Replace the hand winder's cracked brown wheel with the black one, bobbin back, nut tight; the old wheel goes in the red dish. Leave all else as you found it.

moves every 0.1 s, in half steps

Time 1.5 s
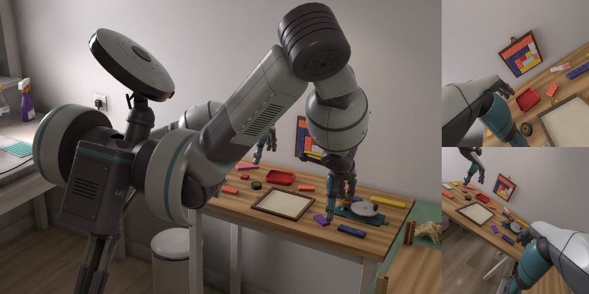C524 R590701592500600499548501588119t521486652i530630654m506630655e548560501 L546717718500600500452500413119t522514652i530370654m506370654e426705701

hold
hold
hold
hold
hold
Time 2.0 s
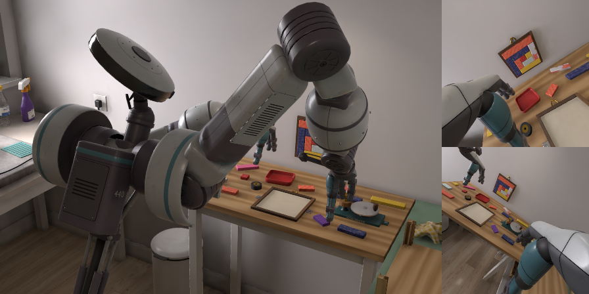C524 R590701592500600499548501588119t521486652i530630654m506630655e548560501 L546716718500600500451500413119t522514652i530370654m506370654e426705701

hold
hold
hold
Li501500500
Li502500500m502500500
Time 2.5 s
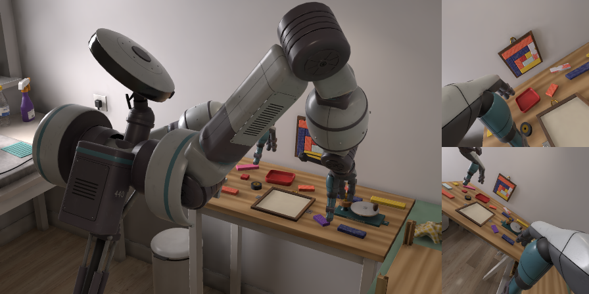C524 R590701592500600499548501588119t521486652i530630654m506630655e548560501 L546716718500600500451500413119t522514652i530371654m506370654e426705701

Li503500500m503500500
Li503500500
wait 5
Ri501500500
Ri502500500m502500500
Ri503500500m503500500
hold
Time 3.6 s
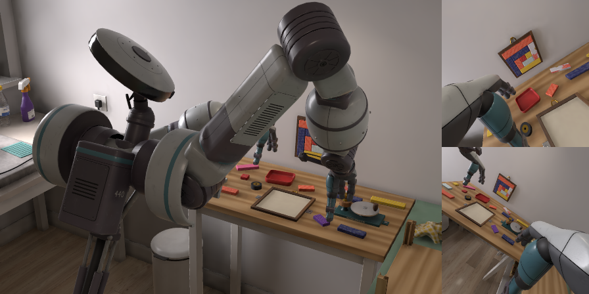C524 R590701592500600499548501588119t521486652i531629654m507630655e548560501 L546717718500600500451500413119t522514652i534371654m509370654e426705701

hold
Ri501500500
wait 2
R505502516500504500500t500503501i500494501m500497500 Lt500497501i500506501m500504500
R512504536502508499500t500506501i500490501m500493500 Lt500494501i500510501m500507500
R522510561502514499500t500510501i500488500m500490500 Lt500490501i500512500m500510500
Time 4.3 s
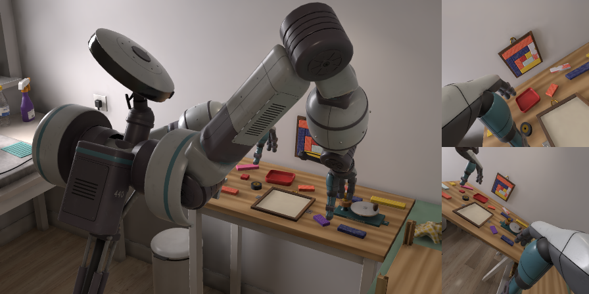C524 R591702595500600500551500586116t521489653i533623655m509627654e551561503 L546716718500600500451500413116t522511653i534377655m509373654e426705701

R530512582500518500500t500511501i500489500m500489500 Lt500489501i500511500m500511500
R534514597500522500500t500511500i500490500m500489500e572528564 Lt500489500i500510500m500511500
R533514602500524500500t500511500i500490500m500489500e585554544 Lt500489500i500510500m500511500
R535516601502524499500t500511500i500489500m500489500e598580522 Lt500489500i500511500m500511500
R536518600502522499500t500511500i500489500m500489500e603594521 Lt500489500i500511500m500511500
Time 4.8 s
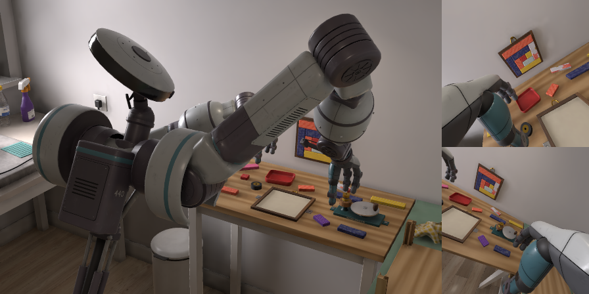C524 R599705619500600499566501575082t522506653i533606655m509610654e569571518 L546717718500600500452500413082t522494653i533394655m509390654e426705701

R536518600502524499500t500511500i500489500m501489500e587580548 Lt500489500i500511500m500511500
R537518602502524499500t500510500i500489500m501489500e562550581 Lt500490500i500511500m500511500
R534520604502524499500t500509500i500489500m500488500e553548590 Lt500491500i500506500m500511500
R533522605502524499500t500509500i500489500m500488500e551554589 Lt500491500i500505500m500506500
R535528601502524499500t500509500i500495500m500488500e548560589 Lt500492500i500504500m500505500
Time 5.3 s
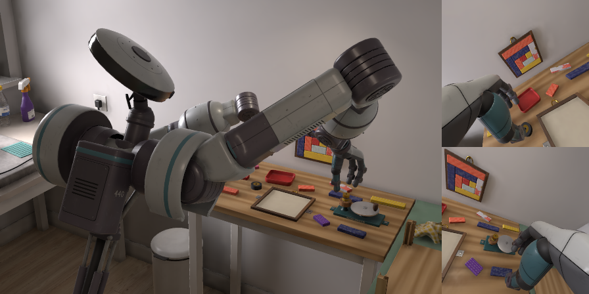C524 R608711646499600499581501559049t522521653i533589655m509592655e586586538 L546717718500600500452500413052t522479653i533407655m509406654e426705701

R538530599503522498500t500510500i500495500m500495500e537554597 Lt500497500m501504500
R537536597503522498500t500499500i500499500m500499500e533558595 Lt500497500
R533540595502522499500t500508498i500493499m500495498e537576587 Lt500494499i500504499m500503499
R526550580502522499500t500501500i500499500m500498500e534582577 Lt500499500i501500500m500501500
R521554562502520499500m500499500e525570564 Li500499500
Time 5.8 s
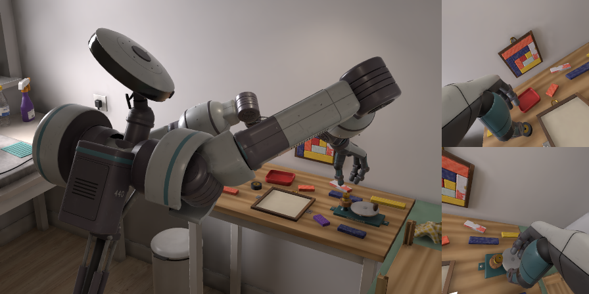C524 R616721670499600499591501541032t522530653i533582654m509584654e595602562 L546717718500600500452500413040t522472653i534412654m509411654e426704701

R513546535502512499500t501511498i500496499m500496499e518556541
R506530515502506499500t500501500i500501500m500501500e513538518
R501518502e508520501
R500508500t499496501m500502501e504510499
R500504500502500499500
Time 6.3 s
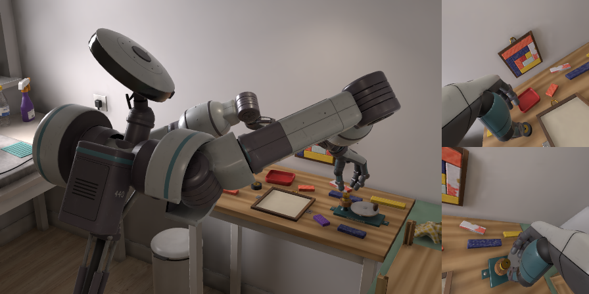C524 R618728674500600500594501535032t521532653i533584654m509585654e598611567 L546716718500600500451500413043t522474653i534410654m509411654e426705701

hold
hold
hold
hold
R498510507
R493524515
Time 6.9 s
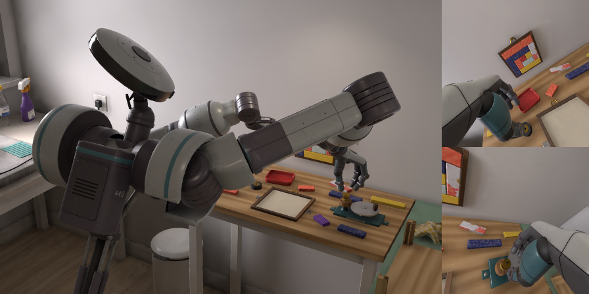C524 R618729675500600500594500535032t521531653i533584654m509584654e598611568 L546716718500600500451500413043t522474653i534410654m509411654e426705701

R495534514
R498536507
R500528500
R499520498
R500510500
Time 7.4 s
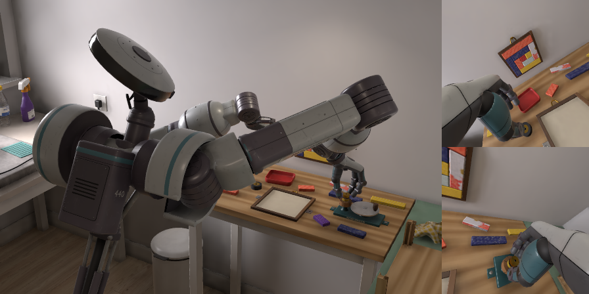C524 R617737677500600500594500535032t521531653i533584654m509584654e598615573 L546717718500600500451500413043t522474653i534410654m509411654e426705701

hold
hold
Rt500502500i500499500m500499500
Rt500506500i500496500m500495500
hold
Ri500496500m500495500
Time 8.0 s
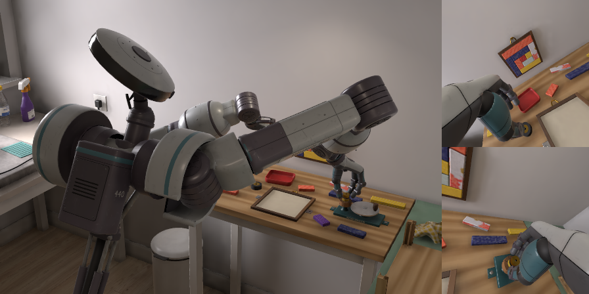C524 R617737677500600500594500535025t521536653i533581654m509581654e598615573 L546717718500600500451500413043t522474653i534410654m509411654e426705701

Rt500504500i500496500m500495500
Rt500504500i500496500m500495500
Ri500495500m500498500
Rt500499500i500495500m500501500
Rt500507498i500497499m500496498
R500502500t502521494i499492497m499489496
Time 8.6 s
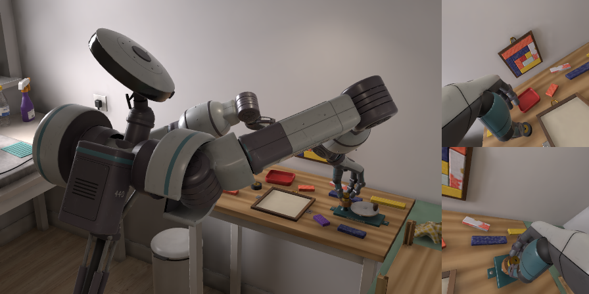C524 R617737677500600500594500535018t522539653i534576655m509578655e598615573 L546717718500600500451500413043t522474653i534410654m509411654e426705701

R500502500500498500500t503528490i498488495m499485494
R500500500500488500500
R502500499500474500500t503527490i498488496m499486494
R502500499500456500500t503530488i498487495m499484493
R502500499500442500500t503533486i497485494m499483492
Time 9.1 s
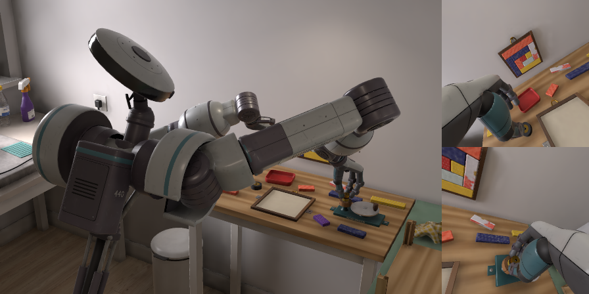C524 R617738677500600500586500551013t523542653i534574654m509575654e600616568 L546716718500600500451500413043t522474653i534410654m509411654e426705701

R502500499500434500500t503536484i497484494m499482492
R501500502501432502500e503490463
R500500503501434502500t498535484i497483493
R497500502501436502500i497482493
R497498502501450502500t493534485m500486493
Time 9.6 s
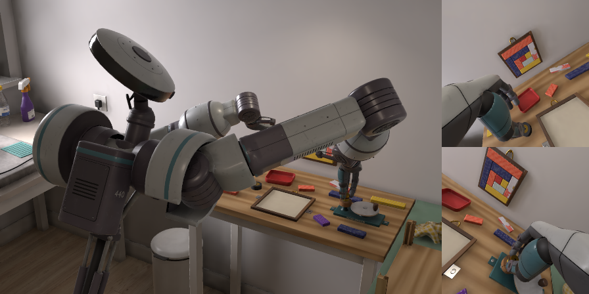C524 R618738676501600499543500590010t530544652i534576654m508572653e600612562 L547716717500600500451500413043t522474653i534410654m509411654e426705701

R498498504501464502500e478462534
R496498505500472500500t492534485
R496500505500474500500
R495500504501474502500
R497500502500468503500t494536484i497485494
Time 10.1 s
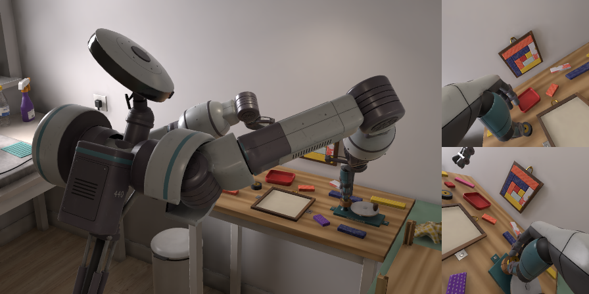C524 R618738676501600500517500599011t524542653i534573654m509574654e601615560 L546716718500600500451500413043t522474653i534410654m509411654e426705701

R500502503500462503500
R500500503500460503500
R500500503500472503500
hold
R500500503500496503500
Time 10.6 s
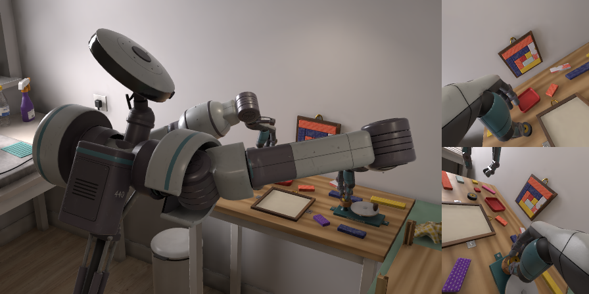C524 R618737676501600500491500600011t521542653i534573653m509575655e607633550 L546716718500600500451500413043t522474653i534410654m509411654e426705701

hold
R501500504
R501502502500500500500
hold
hold
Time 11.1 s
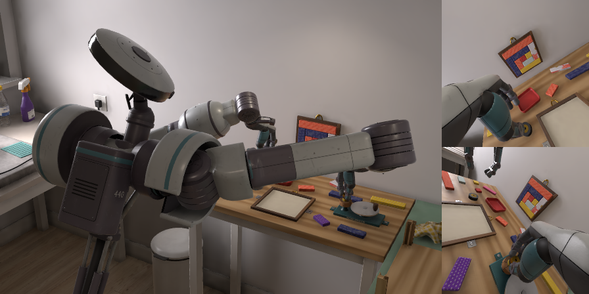C524 R618737676502600501490499599011t521542653i534573653m509575655e607634549 L546716718500600500451500413043t522474653i534410654m509411654e426705701

R501500502
Rt500533486i497487495
Rt500517495i498493498m500491497
Rt501500500i500499500m500499500
Rt500499500i500501500m500501500
hold
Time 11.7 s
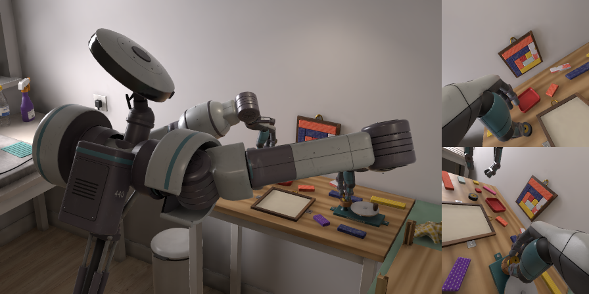C524 R618737676501600501490499599015t521539653i535574654m509576655e607634549 L546716718500600500451500413043t522474653i534410654m509411654e426705701

R500502500t499501499i500501499m500502499
Rt499500500i500502500m500502500
Rt499496499i500506500m500506500
Rt500491500i500511501m500509500
Ri499511501m500507500
Rt501495501i499505501
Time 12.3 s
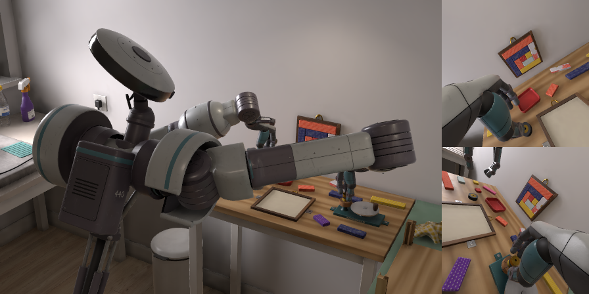C524 R618738676501600500490500600034t521531653i534586654m509585654e607634549 L546717718500600500451500413043t522474653i534410654m509411654e426705701

Ri499500500
Rt500501500
Rt500501500
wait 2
R505500511500506500500
R513498521500510503500
R519498529500512503500
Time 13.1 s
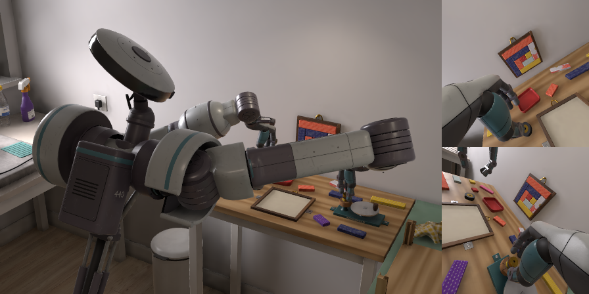C524 R619737678500600500494500600033t521531653i534585654m509585654e607633552 L546716718500600500451500413043t522474653i534410654m509411654e426705701

R518500531500512500500
R513500535502512499500
R503500538502510499500t501505499
R486500535500512500500t503507499
R470498527500512500500t505508499
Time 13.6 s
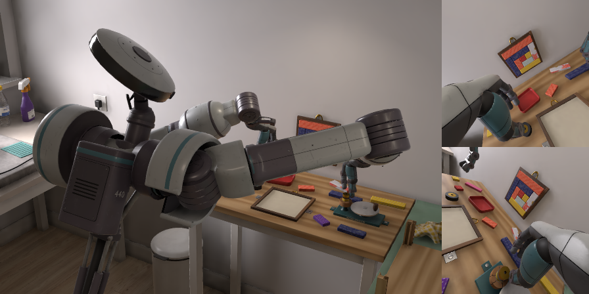C524 R622738686500600500504500600036t516528653i534585654m509585654e605630561 L547717718500600500451500413043t522474653i534410654m509411654e426705701

R460498507500512500500t508507499
R461500487499512498500t510503500
R475500469499512498500t507498501
R493500463500512500500t504495502
R511500467500512500500t499495501
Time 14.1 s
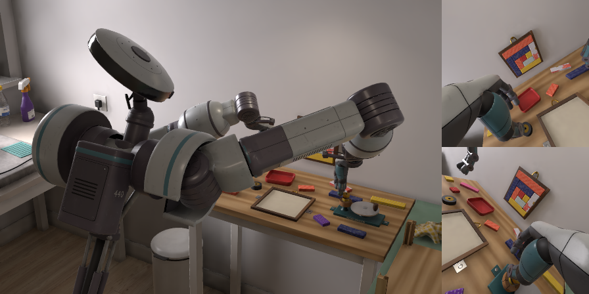C524 R614737683500600500514500599027t526537652i534585654m509585655e601617565 L546716718500600500451500413043t522474653i534410654m509411654e426705701

R524502475500512500500t496494501e488470504
R529502486500512500500t493494501
R534502495500510500500t491496500
R536502508499510498500t491500500
R534502520500512500500t492504499
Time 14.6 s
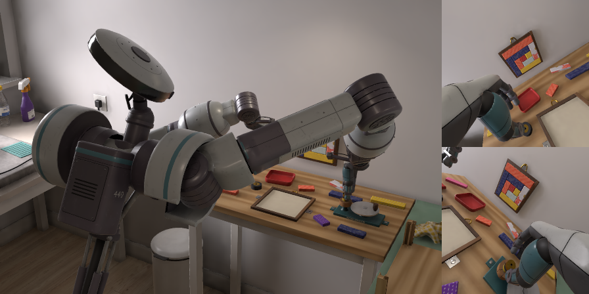C524 R621737680500600500525500597039t522525654i534585654m509585655e599612566 L546716718500600500451500413043t522474653i534410654m509411654e426705702

R518500531500510500500t495506499e490496537
R503498538500510500500t498507499e488494541
R485498533499512498500t501506499e481484549
R471498524500512500500t505506499e478474541
R464500504500512500500t508504500e488480514
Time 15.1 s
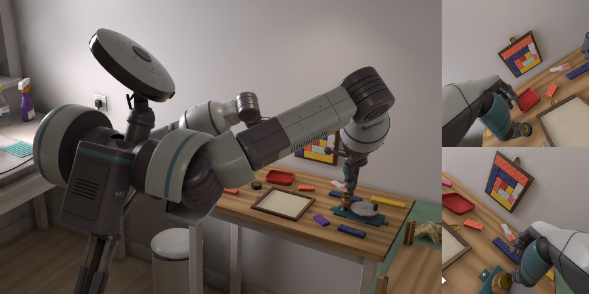C524 R622737687500600500534500594029t513536651i534585654m509585655e596610575 L546717718500600500451500413043t522474653i534410654m509411654e426705701

R463502487500512500500t510498501e506500478
R479504471500512500500t508494502e525528447
R496502464500512500500t505492502e532540432
R511502465500512500500t501491502e523528443
R521502472500512500500t498491502e512514466
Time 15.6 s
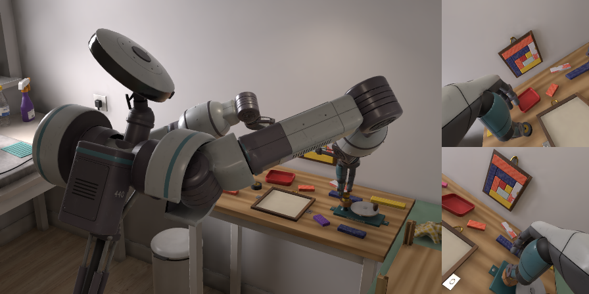C524 R617737681500600500544500590029t529535653i534585654m509585655e600614565 L546716718500600500451500413043t522474653i534410654m509411654e426705701

R529502481500510500500t494492501e505506484
R534502492500510500500t492496500
R535502504499510498500t491501500
R532502516499512498500t492505499
R518500531500512500500t495508499
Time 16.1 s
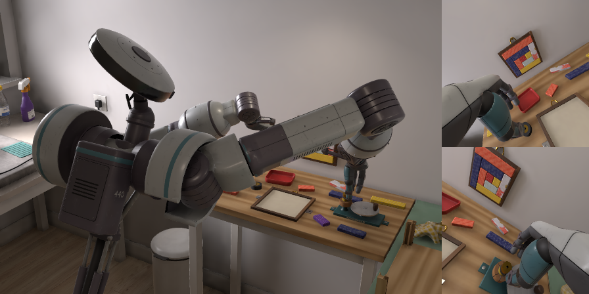C524 R625737680500600500553500585042t519523654i534585654m509585655e600615565 L546716717500600500451500413043t522474653i534410654m509411654e426705701

R503500538500512500500t499510499
R483498535502510499500t503510499
R468498524502510499500t507509499
R461500504500512500500t510503500
R463502487500512500500t510496501
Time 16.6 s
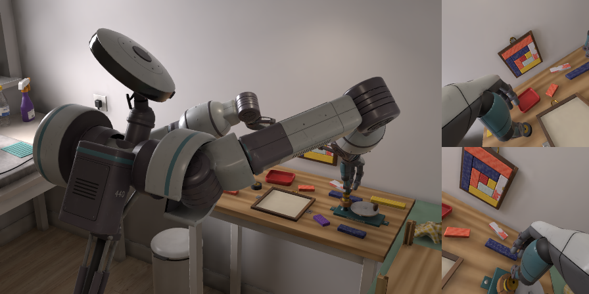C524 R621737686500600500561500579024t518540651i534585654m509585655e599615571 L546717718500600500451500413043t522474653i534410654m509411654e426705701

R478502484500508500500t507492502
Rt503490502
Rt500491502
R500502500t499494501
Rt498496501
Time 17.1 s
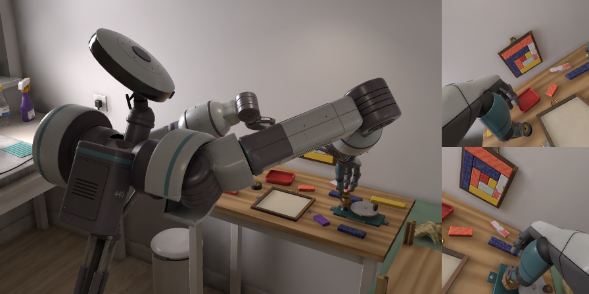C524 R619737684500600500564500577034t525531653i534585654m509585655e599616569 L546717718500600500451500413043t522474653i534410654m509411654e426705701

Rt497497501
R500500493500504500500
R502500479500508500500t497500500
R506500471500512500500t497501500
R515500469499514498500t496501499
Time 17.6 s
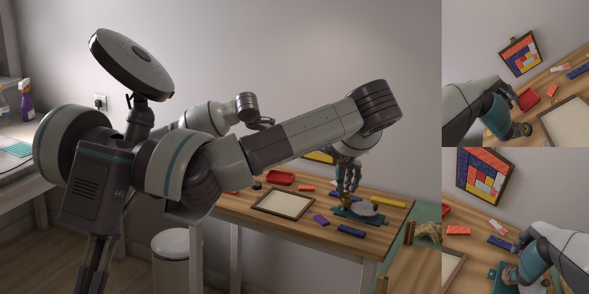C524 R619737681500600500568500574036t525528654i534585654m509585655e600616566 L546717718500600500451500413043t522474653i534410654m509411654e426705701

R524500475500514500500t494502499
R533500484500514500500t494503499
R536500498500514500500t495506499
R535500514499514498500t497507499
R525500527499514498500t500508499
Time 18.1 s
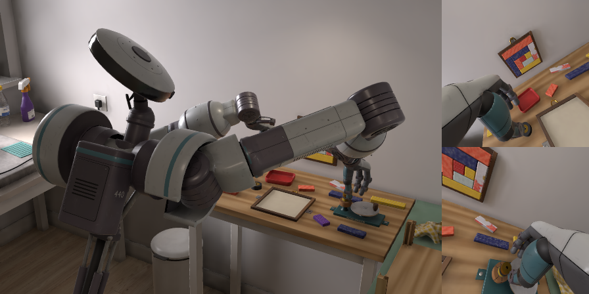C524 R626737678500600500577500564037t517527654i534585654m509585655e601617565 L546716717500600500451500413043t522474653i534410654m509411654e426705701

R510500535500514500500
R490498534500514500500t505506499
R473498527500514500500t507503499e492502533
R462500513500516500500t508499500e503516510
R464502492500516500500t507494501e508518491
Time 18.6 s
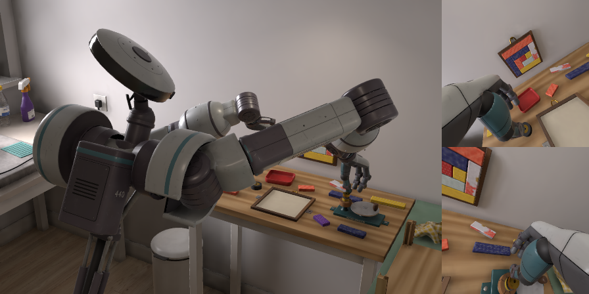C524 R624737685500600500584500554024t520541651i534585654m509585655e599618573 L546717718500600500451500413043t522474653i533410654m509411654e426705701

R475502483502512499500t504491502e506508488
R486502488t501490503e502502493
Rt498490502
Rt497492502
Rt496494501
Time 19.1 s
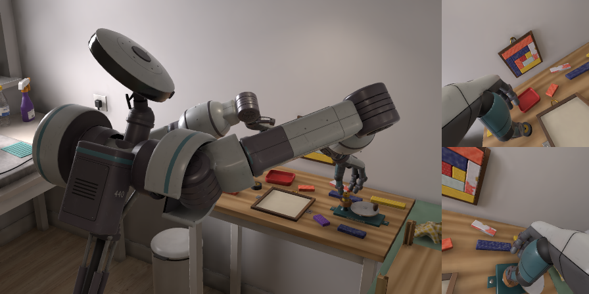C524 R620737682500600501587499549033t526532653i534585654m509585655e600619571 L546716718500600500451500413043t522474653i534410654m509411654e426705701

R500500493498502501500t496496501
R499500478498504501500t496498500
R503500470500506500500t496500500
R510500470500508500500t496502499
R522500479500508500500t496504499
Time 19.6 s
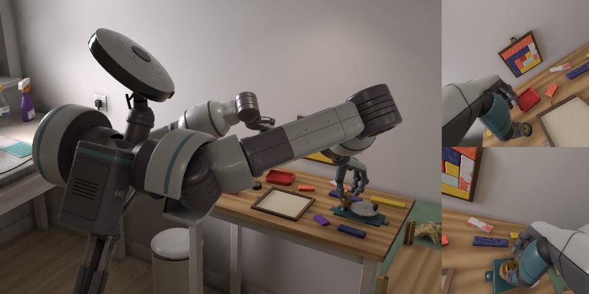C524 R621737677500600500589500545039t521526654i534585654m509585655e601619568 L546716718500600500451500413043t522474653i534410654m509411654e426705701

R529500486500506500500t498505499
R534500492499506498500t499506499
R535500497500508500500t501507499
R514500492500508500500t502507499
R481500481500508500500t502502500
